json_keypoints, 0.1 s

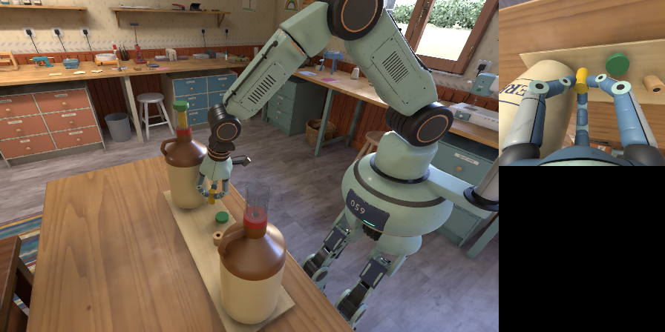R 480 -266 80, 7 -19 -98, 65 76 -10, 17, tips 0 -18 146, 14 8 146, -14 9 146. Base. Camera 716 274 569, -47 -69 -55, -84 54 4
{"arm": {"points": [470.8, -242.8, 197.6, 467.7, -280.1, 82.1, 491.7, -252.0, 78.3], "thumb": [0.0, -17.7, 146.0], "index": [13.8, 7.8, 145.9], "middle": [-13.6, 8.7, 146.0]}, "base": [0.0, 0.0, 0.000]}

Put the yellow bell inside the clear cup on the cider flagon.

{"arm": {"points": [473.6, -224.0, 249.6, 475.2, -255.5, 133.3, 489.6, -238.8, 131.1], "thumb": [0.0, -2.9, 138.8], "index": [-5.4, -2.6, 133.8], "middle": [4.7, -2.8, 133.9]}, "base": [0.0, 0.1, 0.000]}
